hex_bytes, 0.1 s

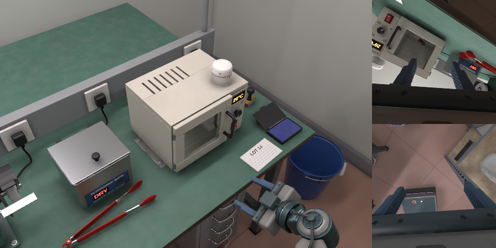R 904 672 748, 0 100 0, 100 0 -10, 110. L 163 762 501, -54 44 72, -61 39 -69, 63. Camera 1652, 1 72 70, 100 -1 0

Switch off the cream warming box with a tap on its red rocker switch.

80080180080080080000086578988D7A58186247D4
